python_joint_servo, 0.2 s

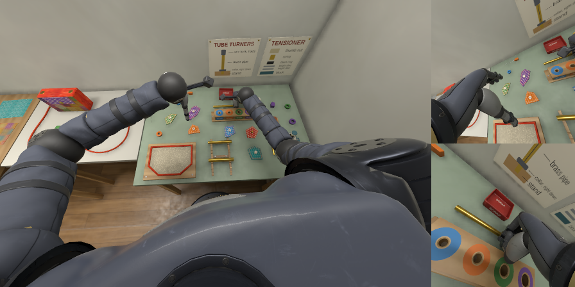R joints 21 20 -14 73 6 -57 29, 613 -324 816, 0 0 -100, 95 -30 0, 0, tips 21 44 80, 17 47 124, 6 44 74, -10 40 66, -22 39 60. L joints 66 15 -78 104 31 -96 79, 518 -28 1036, 0 0 -100, -100 0 0, 96, tips 15 12 123, 21 -106 124, 4 -106 125, -13 -107 122, -28 -104 102. Torso joints 810. Base. Camera 108 -21 1499, 41 -14 -90, -33 -94 0
right.servo_j([0.367, 0.350, -0.237, 1.282, 0.113, -1.002, 0.501])
right.gripper.move(0.000)
right.move_thumb(0.021, 0.044, 0.080)
right.move_index(0.017, 0.047, 0.124)
right.move_middle(0.006, 0.044, 0.074)
right.move_ring(-0.010, 0.040, 0.066)
right.move_little(-0.022, 0.039, 0.060)
left.servo_j([1.147, 0.256, -1.355, 1.816, 0.546, -1.667, 1.385])
left.gripper.move(0.096)
left.move_thumb(0.015, 0.012, 0.123)
left.move_index(0.021, -0.106, 0.124)
left.move_middle(0.004, -0.106, 0.125)
left.move_ring(-0.013, -0.107, 0.122)
left.move_little(-0.028, -0.104, 0.102)
torso.move(0.810)
base.move(0.000, 0.000, 0.000)

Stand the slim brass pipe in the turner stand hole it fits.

right.servo_j([0.378, 0.326, -0.247, 1.275, 0.086, -1.008, 0.517])
right.move_thumb(0.021, 0.045, 0.081)
right.move_index(0.017, 0.047, 0.125)
right.move_little(-0.022, 0.038, 0.060)
